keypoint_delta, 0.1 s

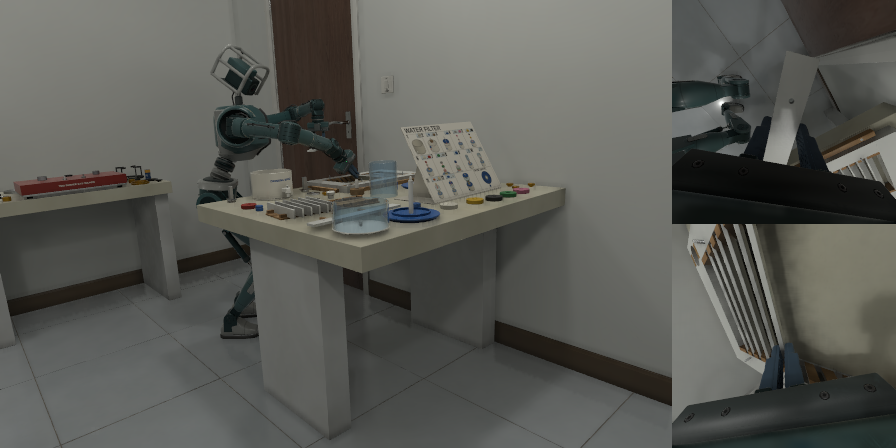R 82 277 2262, 55 71 45, -54 71 -45, 5. L -96 143 2546, 0 100 0, 99 0 -12, 35. Base. Camera 1055, -1 22 97, 100 6 0

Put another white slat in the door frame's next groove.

R506509506505492504494506495 L500500500465500504535500495 B500500500
